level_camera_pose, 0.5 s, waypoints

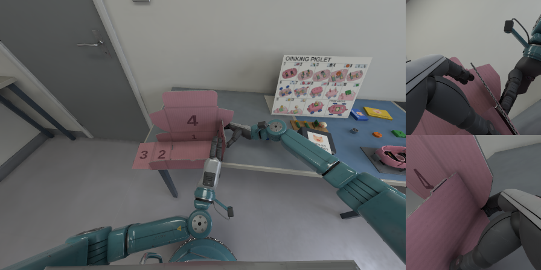R 70 458 359, -82 40 -40, -37 14 92, 84, tips 14 3 125, 21 101 124, 5 102 125. L 51 427 270, 19 39 90, -6 92 -39, 96, tips 16 9 124, 21 -102 125, 4 -107 125. Base. Camera 1284, 0 76 64, 100 0 0
R517615340418540460463514592084t500500500i500500500m500500500 L513607318519539590494592461096t500500500i500500500m500500500 B500500500

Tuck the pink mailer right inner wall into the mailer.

R517615339418540459462515591068t501502500i500491502m500494501 L515605313513496599478597507081t497490502i500496498m500499500
